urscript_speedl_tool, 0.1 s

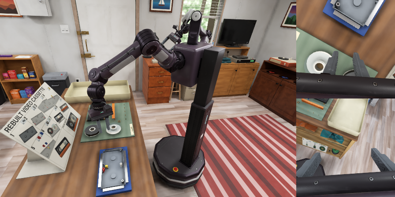R 161 254 1304, -69 70 -17, -50 -29 82, 110. L -210 550 609, 13 97 -19, -80 -1 -60, 32. Base. Camera 642, 2 50 86, 100 -4 0

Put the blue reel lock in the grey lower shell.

speedl(in_tool([-0.003, 0.003, 0.000, 0.00, 0.00, 0.00]), a=5) # right
rq_move(0) # right
speedl(in_tool([-0.169, -0.104, -0.027, 0.14, -0.25, -0.67]), a=5) # left
rq_move(182) # left
set_base([0.000, 0.000, 0.00])
